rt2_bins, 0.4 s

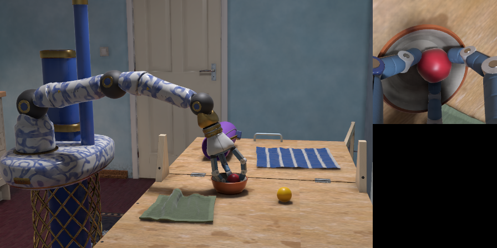R 180 742 40, 7 40 -91, 93 31 21, 37, tips 0 -26 146, 23 13 146, -24 14 146. Camera 1616 922 484, -96 -22 -18, -22 98 -2

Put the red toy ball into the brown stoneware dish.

0 128 128 127 128 128 128 214 128 124 129 135 132 131 122 131 130
